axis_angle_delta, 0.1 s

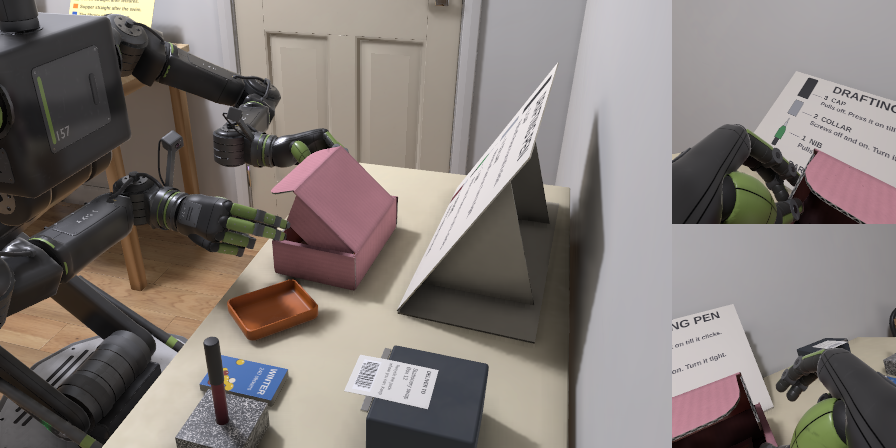R 508 -112 93, 81 42 -40, 57 -71 41, 51, tips 15 14 124, 23 81 125, 6 79 125, -10 41 62, -22 39 57. L 543 105 93, 82 -45 -35, -56 -73 -39, 4, tips 16 -33 125, 26 -56 127, 6 -48 124, -10 -43 56, -22 -42 51. Base. Camera 858 -855 561, -28 82 -49, 95 31 -2

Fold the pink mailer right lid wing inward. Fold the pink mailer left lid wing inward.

right position: -0.7 -1.9 1.0; rotation: -0.68 0.35 0.64 8.7; gripper: 5.1; thumb: 0.0 0.0 0.0; index: 0.0 -0.1 0.0; middle: 0.0 0.0 0.0; ring: 0.0 0.0 0.2; little: 0.1 0.0 0.1
left position: 0.0 -0.1 -0.1; rotation: 0.83 0.30 -0.47 0.4; gripper: 0.0; thumb: -0.1 -1.1 -0.3; index: -0.4 1.1 -0.4; middle: 0.0 0.0 0.0; ring: 0.0 0.0 0.0; little: 0.0 0.0 0.0
base: 0.0 0.0 0.0
